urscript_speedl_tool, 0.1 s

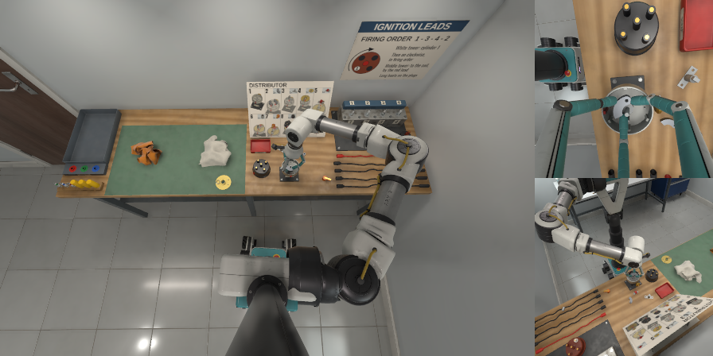R 100 1017 448, -4 100 -6, 56 8 82, 27, tips 0 -19 199, 16 10 200, -18 10 199. Base. Camera 1922, 0 93 36, 100 0 0

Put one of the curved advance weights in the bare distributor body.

speedl(in_tool([-0.001, 0.000, 0.004, 0.00, 0.00, 0.00]), a=5)
rq_move(238)
set_thumb([0.000, 0.000, 0.000])
set_index([0.000, 0.000, 0.000])
set_middle([0.000, 0.000, 0.000])
set_base([0.000, 0.000, 0.00])
